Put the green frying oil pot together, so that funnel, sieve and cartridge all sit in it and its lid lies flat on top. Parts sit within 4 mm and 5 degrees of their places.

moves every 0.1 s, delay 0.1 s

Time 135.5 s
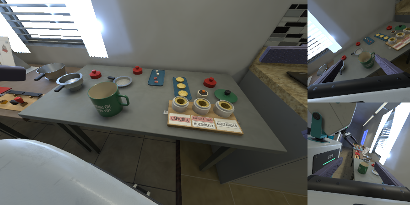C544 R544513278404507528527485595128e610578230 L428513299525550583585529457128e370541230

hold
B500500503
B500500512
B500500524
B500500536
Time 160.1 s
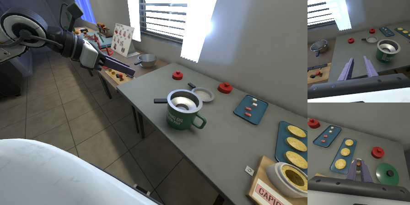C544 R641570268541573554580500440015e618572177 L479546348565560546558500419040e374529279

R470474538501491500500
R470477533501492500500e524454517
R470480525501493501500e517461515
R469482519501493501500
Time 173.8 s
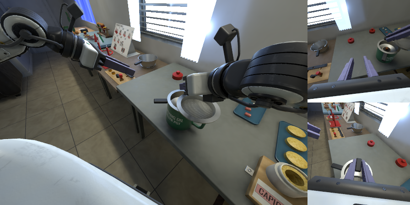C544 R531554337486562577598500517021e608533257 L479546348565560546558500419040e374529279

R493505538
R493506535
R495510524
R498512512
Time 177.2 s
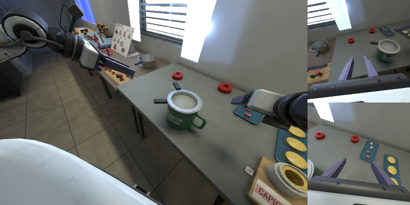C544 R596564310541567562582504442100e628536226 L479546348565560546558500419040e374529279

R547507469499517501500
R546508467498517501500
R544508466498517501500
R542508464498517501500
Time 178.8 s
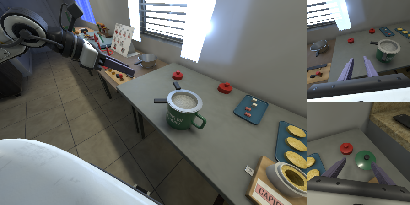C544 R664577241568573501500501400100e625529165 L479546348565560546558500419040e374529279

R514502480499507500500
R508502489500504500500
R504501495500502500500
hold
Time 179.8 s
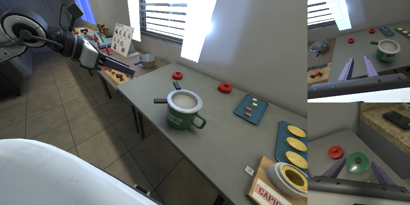C544 R669579235568573495493500400079e624528163 L479546348565560546558500419040e374529279

R508512499500500500463
R512517499
R514519498
R513519499
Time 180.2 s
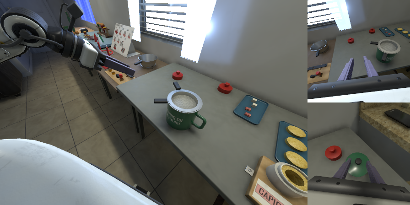C544 R673585234568573495493500400060e624528163 L479546348565560546558500419040e374529279

R511515499
R508512499
R505508500
R502504501
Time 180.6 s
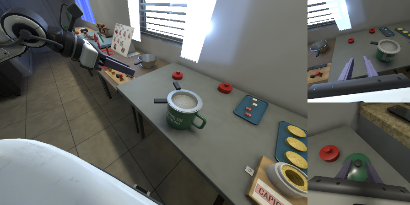C544 R677591234568573495493500400053e624528163 L479546348565560546558500419040e374529279

R501501500
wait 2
R500500500500500500460
R500500500500500500460
R500501500500500500460
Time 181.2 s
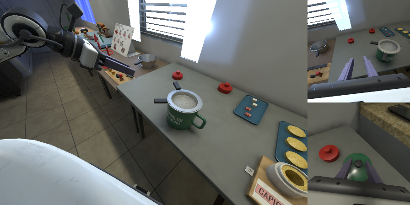C544 R677591234568573495493500400041e624528163 L479546348565560546558500419040e374529279

R500501500500500500460
hold
hold
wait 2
R500491500
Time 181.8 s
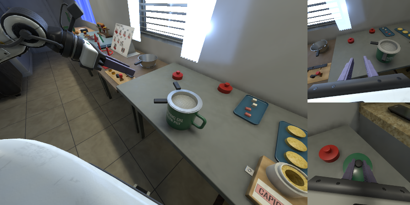C544 R677591234568573495493500400029e624528163 L479546348565560546558500419040e374529279

R499480500
R496467504500498500500e499502496
R488459509500495500500
R477460516500491499500
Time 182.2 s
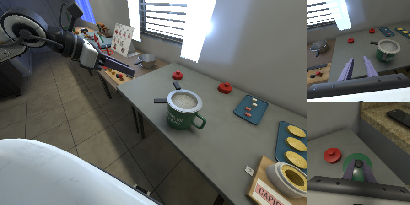C544 R675578236567574498497500400029e623529162 L479546348565560546558500419040e374529279

R468466522500488499500
R464468527500486499500
R463469528500485500500
R463471529500484500500
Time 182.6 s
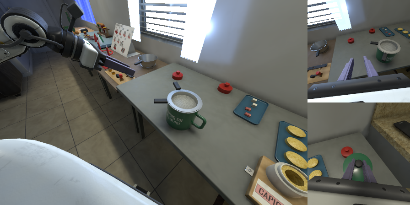C544 R659564246567573512517500402029e625529166 L479546348565560546558500419040e374529279

R462473530500484500500
R462477532500484500500
R462482535501484500500
R462486537501484500500
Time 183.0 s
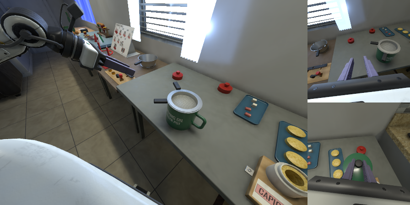C544 R643554260562574528541500409029e630530177 L479546348565560546558500419040e374529279

R462490538500484499500
R462494540500483500500e507498538 Le501500500
R461496542501483500500e505498536
R460497540501483500500e502498537
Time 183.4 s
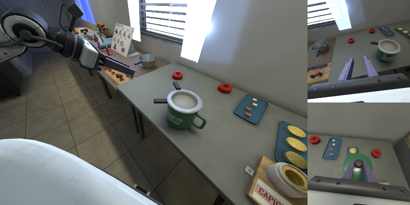C544 R626551278553573542562500422029e633530195 L479546348565560546558500419040e374529279

R458499537500482500500
R455498534500482500500
R453498531501482500500
R452498527501482500500
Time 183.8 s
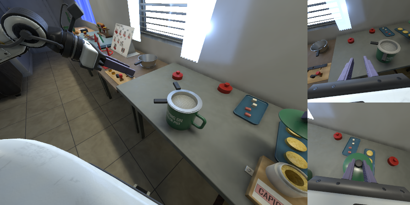C544 R606551293540573555581499442029e632530211 L479546348565560546558500419040e374529279

R450498525500482501500
R448498523500482501500
R447498521500482500500e491496531
R446498520501481500500
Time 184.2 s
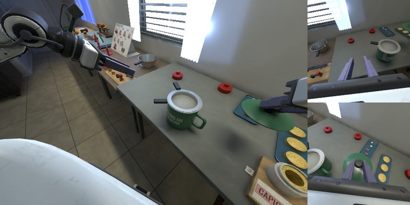C544 R580550305521573565595500470029e628529227 L479546348565560546558500419040e374529279

R447498520501482500500
R452498518500483500500
R458498516500485500500
R467498512501489500500
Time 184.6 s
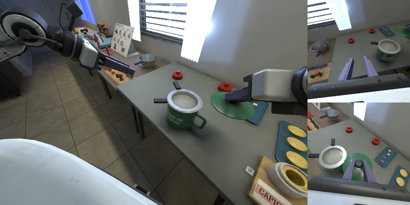C544 R561549312506574567600499492029e622528240 L479545348565560546558500419040e374529279

R476499508501492500500
R486498505500495501500
R494499502500498501500
hold
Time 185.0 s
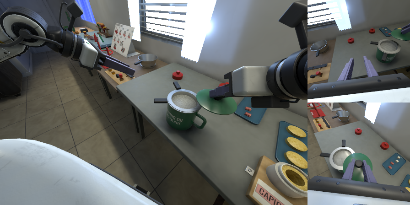C544 R554549315500573568600500500029e619529244 L479545348565560546558500419040e374529279

hold
R500499500
hold
R499499500
R496500502
R490501506
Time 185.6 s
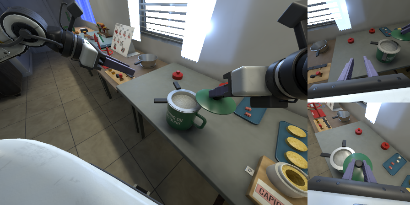C544 R553550315500573568600500500029e618529245 L479545348565560546558500419040e374529279

R481503512
R473505517
R467506519
R467507519
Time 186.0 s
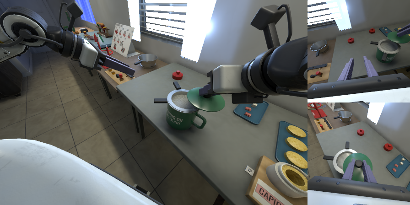C544 R544552321500574568600500499029e609528255 L479545348565560546558500419040e374529279

R473509516
R480511511
R490512505
R497511501
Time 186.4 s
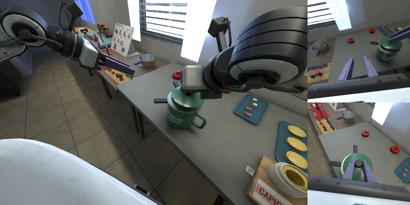C544 R533557327501573568600500499029e602529261 L479545348565560546558500419040e374529279

R500508500
R500505500500500500518
R500503500
hold
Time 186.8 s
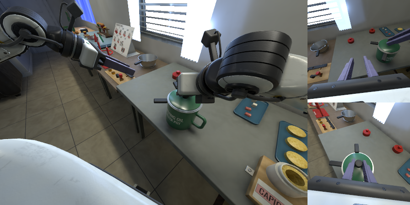C544 R533560327500573568600500499029e602531261 L479545348565560546558500419040e374529279

hold
hold
hold
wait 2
R500493497
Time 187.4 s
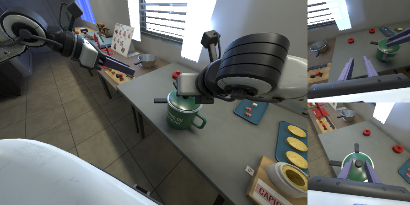C544 R533560327500573568600500500047e602531261 L479545348565560546558500419040e374529279

R500485494
R500474491
R500466487500500500538
R500460484e500472497
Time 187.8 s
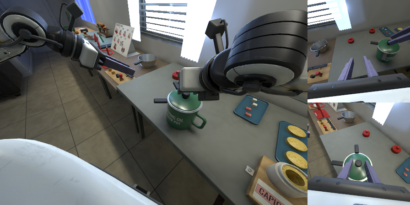C544 R533551324500573568600500500047e602525261 L479545348565560546558500419040e374529279

R500459482e501461492
R500462483e502458488
R500467485e501463487
R500478490e501476490
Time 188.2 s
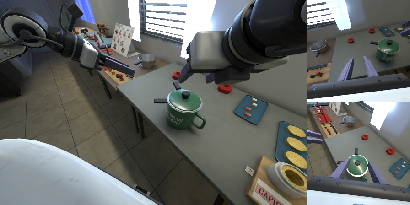C544 R533534317500573568600500499085e603509257 L479546348565560546558500419040e374529279

R500489495
R500496499
hold
hold
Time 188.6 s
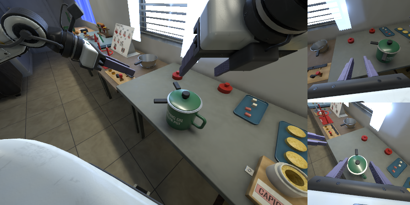C544 R533530314500573568600500500085e603506256 L479546348565560546558500419040e374529279

hold
hold
hold
hold
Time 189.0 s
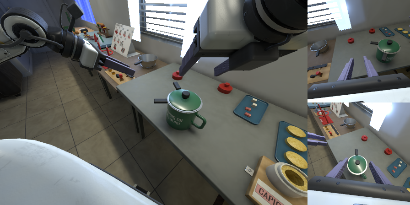C544 R533530315500573568600500500085e603506256 L479546348565560546558500419040e374529279

hold
hold
hold
hold
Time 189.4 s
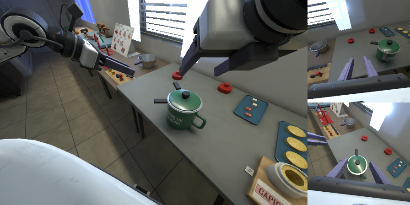C544 R533530315500573568600500500085e603506256 L479546348565560546558500419040e374529279

done
